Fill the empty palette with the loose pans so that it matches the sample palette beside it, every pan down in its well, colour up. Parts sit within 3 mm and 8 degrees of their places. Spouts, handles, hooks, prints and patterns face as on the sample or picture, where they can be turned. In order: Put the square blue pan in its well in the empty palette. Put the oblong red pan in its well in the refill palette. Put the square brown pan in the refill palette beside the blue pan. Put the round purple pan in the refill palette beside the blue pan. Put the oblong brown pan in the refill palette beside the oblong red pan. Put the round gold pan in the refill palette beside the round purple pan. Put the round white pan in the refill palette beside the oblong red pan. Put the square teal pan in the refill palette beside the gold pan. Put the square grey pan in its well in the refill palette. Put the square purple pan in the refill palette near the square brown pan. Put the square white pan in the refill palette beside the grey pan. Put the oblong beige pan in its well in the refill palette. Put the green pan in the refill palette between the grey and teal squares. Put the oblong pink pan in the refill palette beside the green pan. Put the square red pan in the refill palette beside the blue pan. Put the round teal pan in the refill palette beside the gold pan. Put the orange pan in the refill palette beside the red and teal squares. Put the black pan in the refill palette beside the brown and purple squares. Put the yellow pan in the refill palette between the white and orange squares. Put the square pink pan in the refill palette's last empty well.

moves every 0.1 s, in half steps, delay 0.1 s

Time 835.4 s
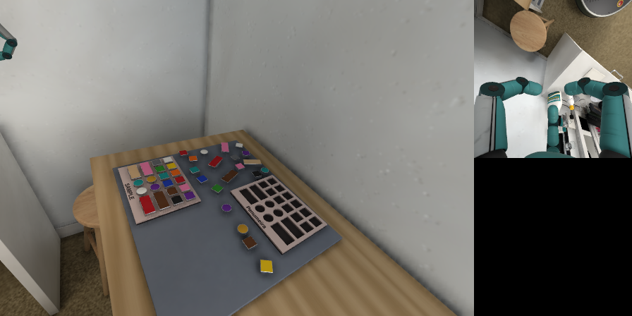C535 R350549386482598508422491439040t500472636i525514636m475514636e374520317

B500500539
R502500500 B500500531
R504500501 B500500522
B500500513
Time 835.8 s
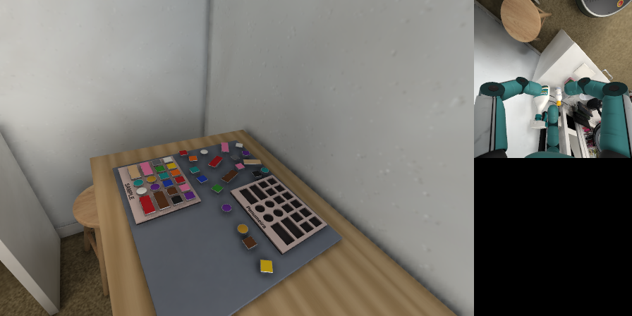C535 R335549380481598506429491431040t500472636i525514636m475514636e366520314

B501500505
B510500501
R502500501 B524500499
R503502505498500499500 B539500500
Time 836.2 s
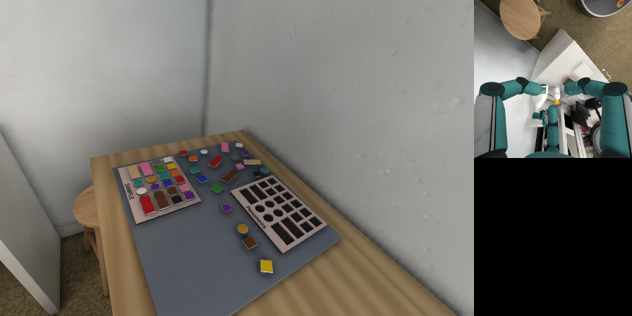C535 R334549381481598506430491429040t500472636i525514636m475514636e364520315

R502506513 B550500500
B556500500
B556500499
B550500499
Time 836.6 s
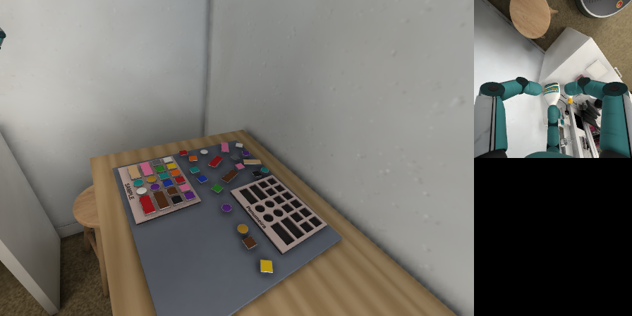C535 R335550404482598505430490430040t500472636i525514636m475514636e365519335

B539500500
B523500500
B508500499
B500500494
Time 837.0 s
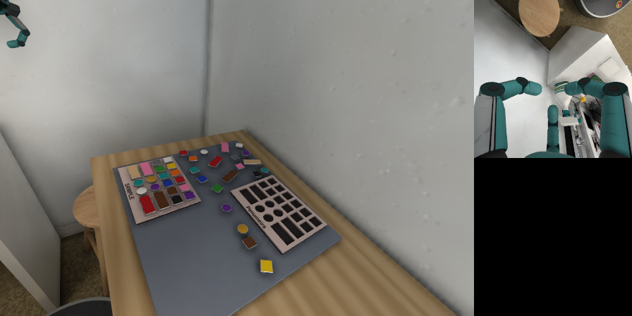C535 R336550419481598504430490430040t500472636i525514636m475514636e366519352

B499500484
B500500473
R503502505 B500500463
R504504507 B500500455
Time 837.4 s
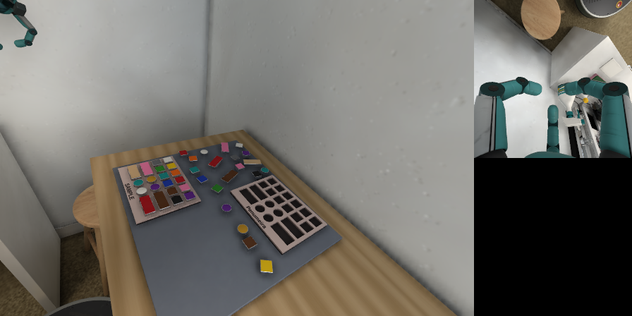C535 R343549420482598506426491434040t500472636i525514636m475514636e369519353

B500500447
R502498498 B500500439
B500500432
B500500428
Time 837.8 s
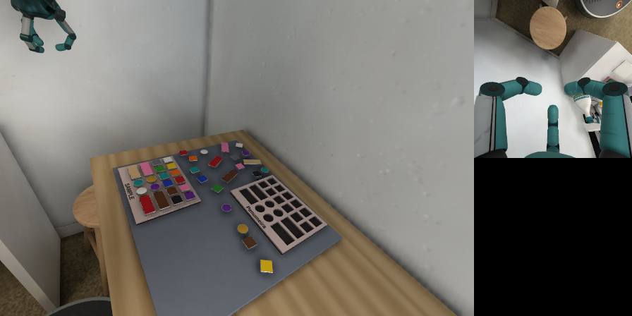C535 R367549427483598509416490447040t500472636i525514636m475514636e380519356

B500500424
R502502502 B500500420
B500500418
B500500418
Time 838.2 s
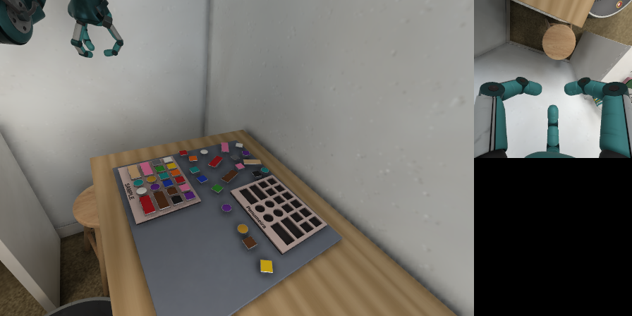C535 R401549430486598512406490467040t500472636i525514636m475514636e397519358

B500500419
B500500420
B500500424
B500500429
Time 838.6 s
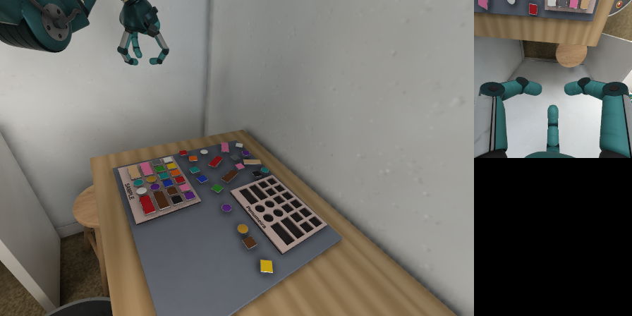C535 R436549424489598516401490491040t500472636i525514636m475514636e415519355

B500500435
B500500441
B500500449
B500500457
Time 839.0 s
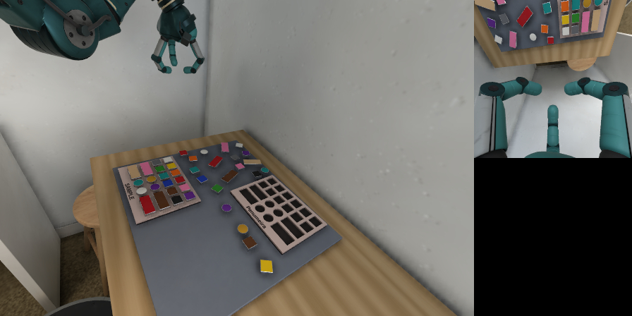C535 R462549414492598517401490510040t500472636i525514636m475514636e429519350

R498500501 B500500467
R497500502 B500500477
B500500487
R497500502
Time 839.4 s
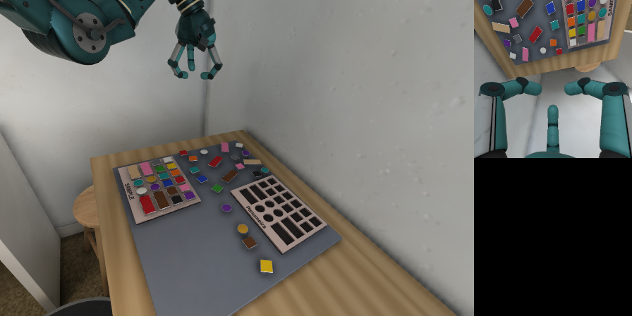C535 R473549408494598518402490518040t500472636i525514636m475514636e435519346

hold
hold
hold
hold
hold
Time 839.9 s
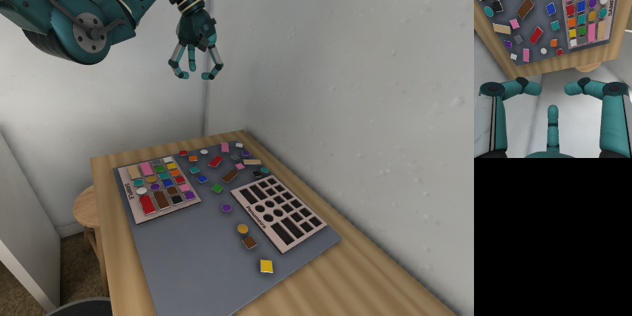C535 R473549408494598518402490519040t500472636i525514636m475514636e436519346

R500504500
R500514500e500514500
R500528500e500530500
R500538500e500540500
R500546500e499542498
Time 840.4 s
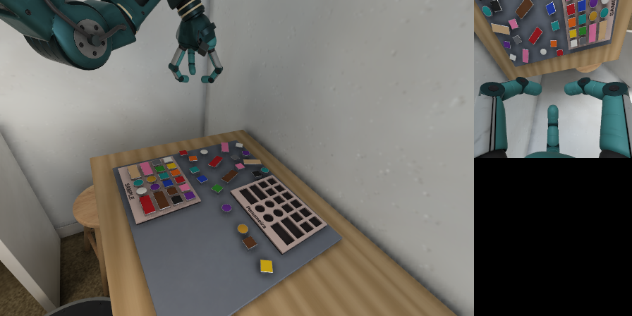C535 R473553408494598518402490519040t500472636i525514636m475514636e436522346

R500552500e498544497
R500548500e499544498
R500542500e500542500
R500540500e500542500
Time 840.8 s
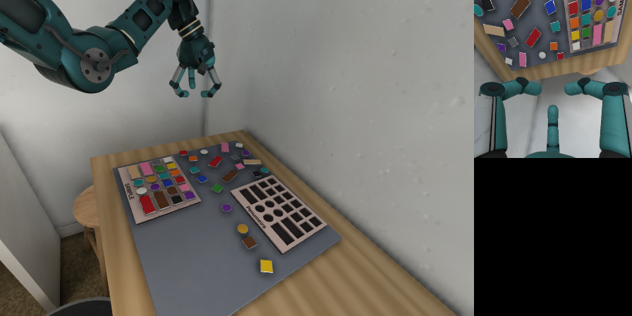C535 R473563408494598518402490519040t500472636i525514636m475514636e435532346

R500540500e500542500
R500542500e500542500
R500540500e500540500
R500540500e500540500
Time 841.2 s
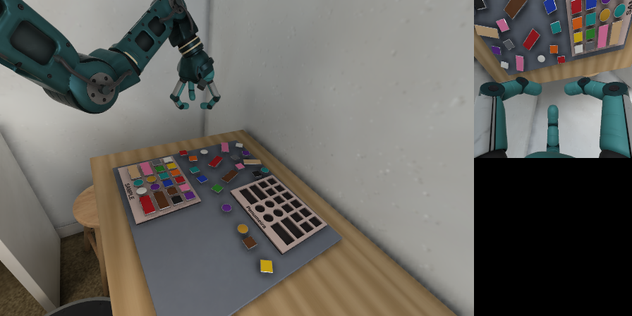C535 R473572408494598518402490519040t500472636i525514636m475514636e435541346

R500540500e500540500
R500536500e501540502
R500538500e501542502
R500542500e500544500
